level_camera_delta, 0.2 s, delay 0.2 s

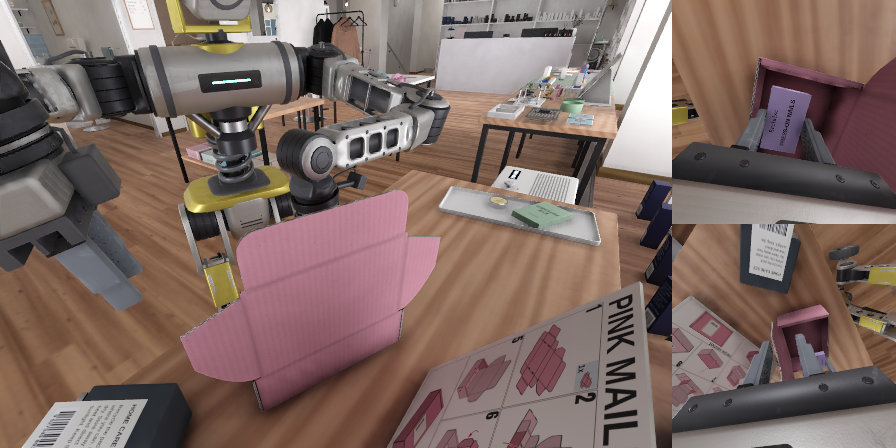R -199 185 214, 18 98 11, -47 -2 88, 33. L -17 340 404, 12 99 6, 48 -1 -88, 48. Base. Camera 1231, -1 52 85, 100 3 0

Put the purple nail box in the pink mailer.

R500500500 L501551500500500500499 B500500500
